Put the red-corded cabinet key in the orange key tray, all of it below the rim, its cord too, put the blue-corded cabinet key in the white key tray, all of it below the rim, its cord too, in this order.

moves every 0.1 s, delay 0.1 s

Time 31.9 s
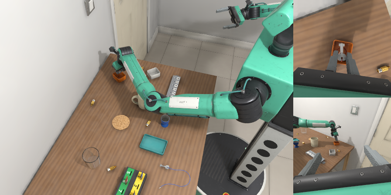C552 R609716568403509477476467591110e745680548 L456780521475593528575500566021e512735423

hold
L502503498
L503507497501500500500
L502511497
L501513497
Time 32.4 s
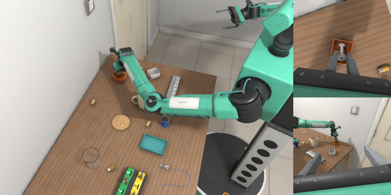C552 R610716568403509477476467591110e745680548 L456782521475593528575500566021e512736422

L501515498500501500500
L500513500
L500511500
L500509499
hold
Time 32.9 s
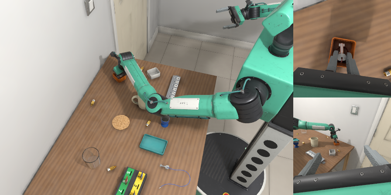C552 R609716568403509477476467591110e745680548 L456790521476593529576500565021e514738423

L501501498
hold
hold
L500499499500500500510
L500499499500500500504
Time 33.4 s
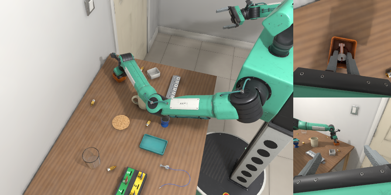C552 R609716568403509477476467591110e745680548 L456792521476593529576500565025e514739423

L501498499
L502494497
L503488495
L504479493
L506471492500500500517
